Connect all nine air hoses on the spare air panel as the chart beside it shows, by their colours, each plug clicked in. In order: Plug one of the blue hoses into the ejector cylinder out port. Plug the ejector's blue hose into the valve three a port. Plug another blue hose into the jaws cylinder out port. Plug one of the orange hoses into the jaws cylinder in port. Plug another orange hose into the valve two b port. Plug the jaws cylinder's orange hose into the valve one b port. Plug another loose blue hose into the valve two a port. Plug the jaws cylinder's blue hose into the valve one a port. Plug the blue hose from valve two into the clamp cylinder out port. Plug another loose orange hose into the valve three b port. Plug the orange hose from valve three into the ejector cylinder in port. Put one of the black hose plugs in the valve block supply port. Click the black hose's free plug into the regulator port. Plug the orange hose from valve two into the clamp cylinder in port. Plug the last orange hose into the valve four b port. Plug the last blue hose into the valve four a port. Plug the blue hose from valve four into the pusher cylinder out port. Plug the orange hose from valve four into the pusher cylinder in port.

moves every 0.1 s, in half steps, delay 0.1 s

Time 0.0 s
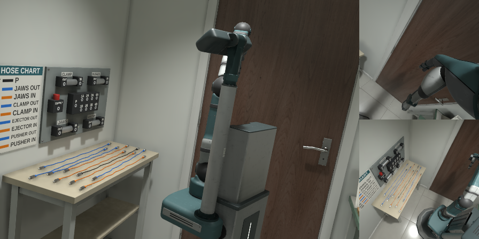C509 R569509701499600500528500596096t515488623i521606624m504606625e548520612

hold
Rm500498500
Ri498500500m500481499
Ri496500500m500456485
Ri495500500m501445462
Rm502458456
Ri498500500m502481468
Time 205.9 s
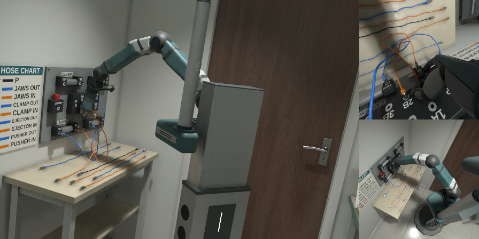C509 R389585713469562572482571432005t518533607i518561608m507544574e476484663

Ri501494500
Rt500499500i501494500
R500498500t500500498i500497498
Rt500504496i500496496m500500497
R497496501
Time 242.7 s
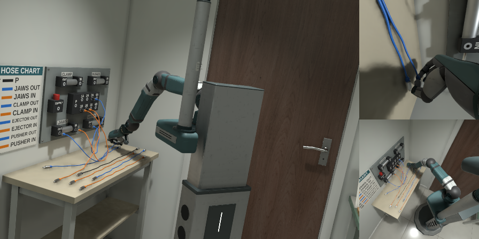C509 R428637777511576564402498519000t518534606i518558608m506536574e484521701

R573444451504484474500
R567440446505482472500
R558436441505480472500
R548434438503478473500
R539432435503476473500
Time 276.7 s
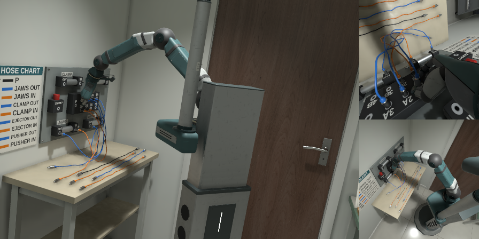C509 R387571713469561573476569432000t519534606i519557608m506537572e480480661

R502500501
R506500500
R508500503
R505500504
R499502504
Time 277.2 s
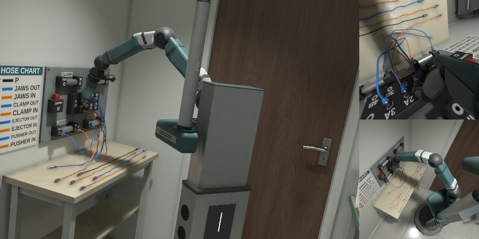C509 R388571714469561573476570432000t518534606i519557608m506537572e480479662

R494502504
R495500503
R495498503
hold
hold
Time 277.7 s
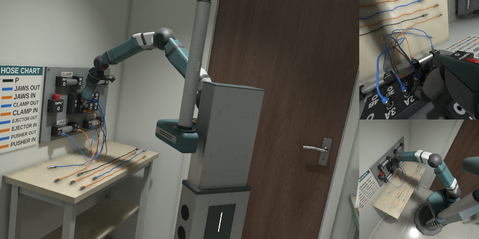C509 R387571714470561573476570432000t519534606i519557608m506537572e479480662

R500498500
R505498497
R506502496
R502504494
R497504497
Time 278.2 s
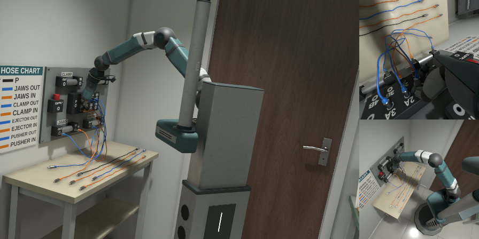C509 R388571713469561573476569432000t518534606i519557608m506537572e480479661

R493502502
R493500502
R495498503
hold
R495498503
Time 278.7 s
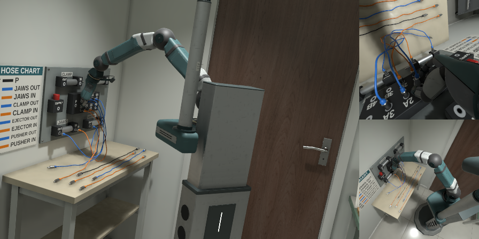C509 R387572713469561573476569432000t519534606i519557608m506537572e479480662

hold
hold
hold
R502498501
R506498500
R505496497
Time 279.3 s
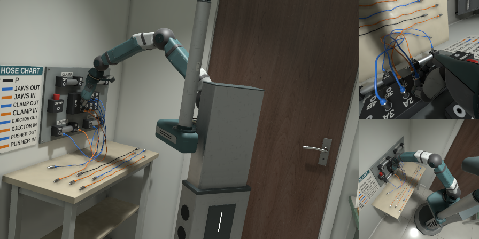C509 R387571713469561573476569432000t518534606i519557608m506537572e480480662

R501494496
R498496499
R495498503
R494500504
R495500503
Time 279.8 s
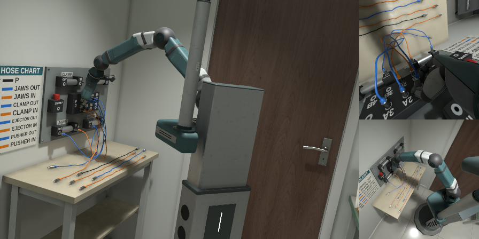C509 R387571713469561573476569432000t518534606i519557608m506537572e479480661

R496498501
R497498501
hold
hold
hold
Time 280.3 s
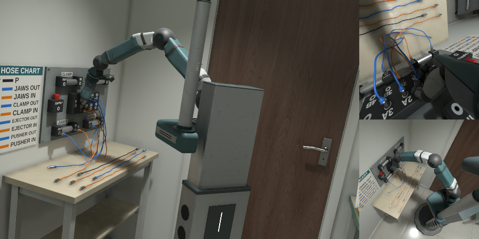C509 R386571713469561573476569432000t518534606i519557608m506537572e479480662

Rt500508497i500492496m501506502
R497500503t501516492i502486491m501505500
R494500506t502522487i504480486m501503498
R489498507m500500497
R487498506m500500497
R487498506m500500497
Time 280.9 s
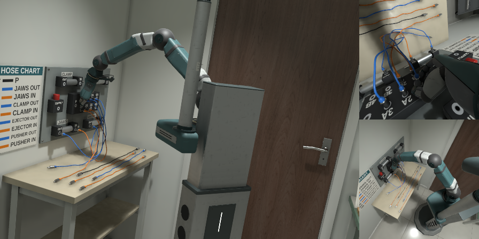C509 R386571714469561573476569432000t518534607i518558608m507541570e478481662

R489498507m500500497
hold
R494498504m500500497
R499498504
hold
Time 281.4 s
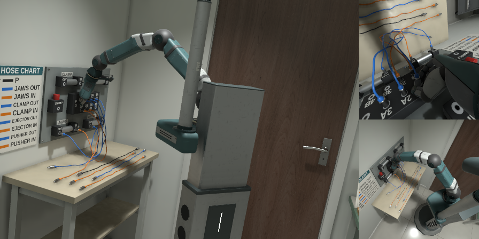C509 R385571714469561573476569432000t519534607i518558608m507541566e479481662

Rm500501499
R499498504
hold
Rt501517490i503484490m500501499
R499498502t500506497i501494497m500500499
Rt500499500i500501500m500499500
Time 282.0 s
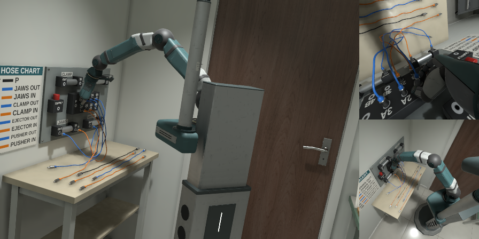C509 R385571714469561573476569432001t518534607i519558609m507543564e479481662

Rt500496501i499503500m500499501
R500500500t500495500i499504500
R507502498
R514502496t500500499i500503500m500500502
R516502495m500501505
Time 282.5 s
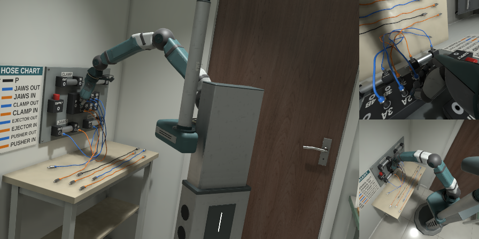C509 R387571713469561573476569432007t518530607i518562609m507542565e479480662

R515502494i500501499m500501506
Ri500500499m500501506
R504500499m500501504
Rt499500500m500501503
hold
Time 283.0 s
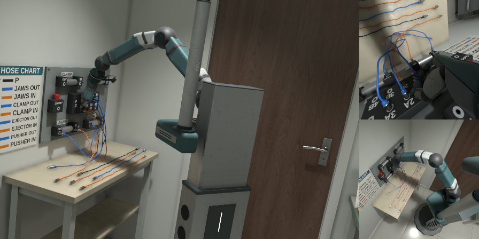C509 R389571713469561573476569432007t518531606i518563608m507543573e481479661

R500500500
hold
Rt500505500i500495500
R502500501
R501502503i500495500
R501502503t500497500i501495500
Rt500497500i500499500
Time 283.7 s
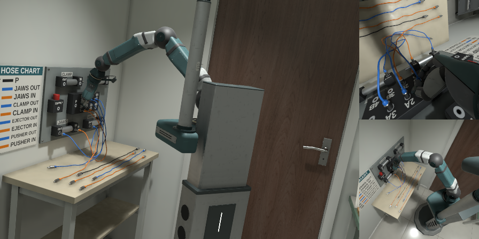C509 R389571713469561573476569432001t517534606i518558608m507543574e481479661

R500498500t501501498i501497498m500500499
Rt501506497i501496496m500500497
R496496501t500504498i500497498
R494498500t500503499i500496499m500500497
R491496501t500503499m500500497
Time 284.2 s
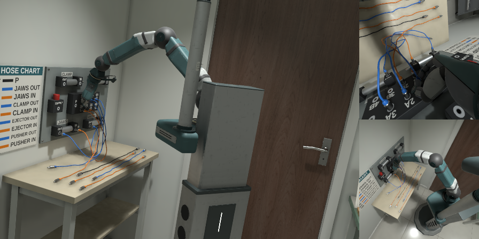C509 R389571713470561573476569432001t518534605i519557607m507543571e480479661

Rt500504498i501495498m500500497
R491498503t500506498i501494498m500500497
Rt500507497i501493497m500500497
Rm500500497
Rt500509496i502492496m500500497
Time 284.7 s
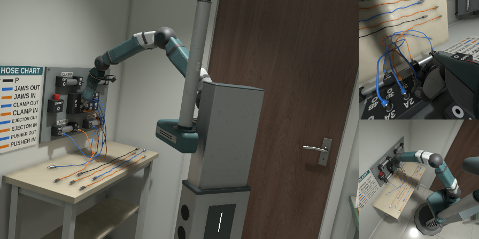C509 R389571713470561573476569432000t519534606i519556607m507543566e480479661

Rt500511495i502490495m500501498
R490496505t501516491i503485491m500501498
R487496506
R483498507m500501499
R480498508
